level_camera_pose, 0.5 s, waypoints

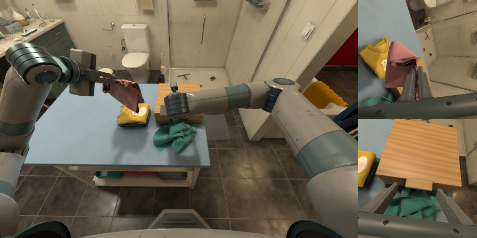R -4 512 453, 1 82 58, 100 0 -1, 100. L -263 325 479, 21 64 74, 17 -77 62, 6. Base. Head 0 50. Camera 638, 0 77 64, 100 0 0
R499628363501582558600500499100 L434581370521564574517423562006 B500500500 E500500

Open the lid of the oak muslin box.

R500636369501582557600500499096 L434581370521564574518423562005
